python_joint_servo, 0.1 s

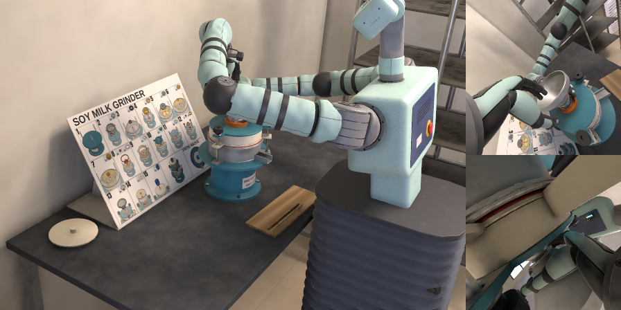R joints 70 33 -55 54 -58 111 -52, 532 -12 281, 9 99 11, -99 10 -13, 81, tips 12 -10 103, 18 89 104, 3 89 105. L joints 98 54 -61 90 137 -82 1, 517 52 396, 0 0 -100, -16 99 0, 47, tips 13 -12 105, 20 -71 106, 5 -71 106. Torso joints 215. Base. Camera -293 1413 978, 44 -77 -46, -85 -52 5
right.servo_j([1.226, 0.574, -0.954, 0.936, -1.020, 1.934, -0.904])
right.gripper.move(0.081)
right.move_thumb(0.012, -0.010, 0.103)
right.move_index(0.018, 0.089, 0.104)
right.move_middle(0.003, 0.089, 0.105)
left.servo_j([1.715, 0.948, -1.069, 1.574, 2.386, -1.438, 0.020])
left.gripper.move(0.047)
left.move_thumb(0.013, -0.012, 0.105)
left.move_index(0.020, -0.071, 0.106)
left.move_middle(0.005, -0.071, 0.106)
torso.move(0.215)
base.move(0.000, 0.000, 0.000)

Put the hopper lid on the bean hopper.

right.servo_j([1.226, 0.575, -0.954, 0.939, -1.019, 1.932, -0.903])
left.servo_j([1.686, 0.917, -1.060, 1.555, 2.399, -1.453, -0.051])
left.gripper.move(0.045)
left.move_thumb(0.013, -0.011, 0.105)
left.move_index(0.020, -0.070, 0.106)
left.move_middle(0.005, -0.069, 0.106)
